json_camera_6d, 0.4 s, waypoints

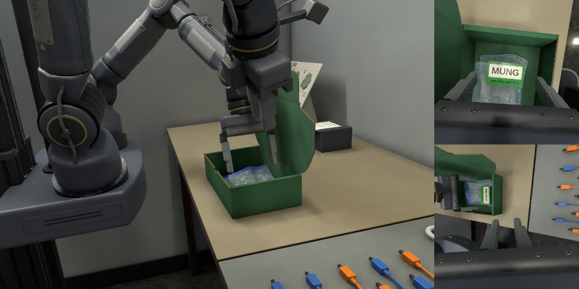R 72 -46 530, 19 69 70, 37 61 -70, 25. L 84 47 811, 16 99 -4, -96 15 -23, 100. Base. Camera 1173, -8 -95 -29
{"right": {"position": [0.072, -0.046, 0.530], "rotation": [0.910, -0.390, 0.140, 0.371, 0.615, -0.696], "gripper": 0.025}, "left": {"position": [0.084, 0.047, 0.811], "rotation": [0.223, -0.079, -0.972, -0.961, 0.150, -0.233], "gripper": 0.100}, "base": [0.000, 0.000, 0.000]}

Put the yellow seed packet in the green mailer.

{"right": {"position": [0.072, -0.046, 0.530], "rotation": [0.910, -0.390, 0.139, 0.370, 0.615, -0.696], "gripper": 0.025}, "left": {"position": [0.050, -0.008, 0.882], "rotation": [0.453, -0.123, -0.883, -0.857, 0.214, -0.469], "gripper": 0.100}, "base": [0.000, 0.000, 0.000]}
